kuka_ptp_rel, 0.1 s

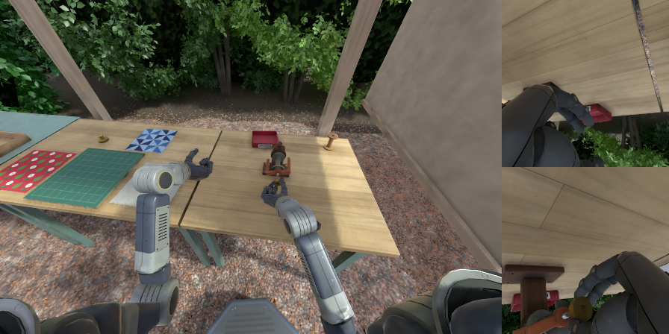R joints -12 -2 -5 115 -6 -53 -133, 522 -132 124, 98 -20 -1, 11 56 -82, 20, tips 15 28 124, 23 62 125, 5 63 125, -10 43 56, -22 41 51. L joints 8 23 -9 110 22 -78 -163, 588 157 222, 100 -9 0, 4 45 89, 37, tips 15 -21 125, 24 -73 125, 7 -73 125, -10 -40 66, -22 -39 60. Torso joints 574. Base. Camera 113 -5 637, 70 -4 -71, -5 -100 0

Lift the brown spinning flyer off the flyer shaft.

R: PTP_REL {A1 0.09, A2 0.17, A3 -0.03, A4 0.13, A5 -0.35, A6 -1.03, A7 3.41}
R: GRIP(4.8)
L: PTP_REL {A1 -0.02, A2 -0.02, A3 -0.01, A4 0.07, A5 -0.03, A6 -0.03, A7 0.03}
L: GRIP(37.6)
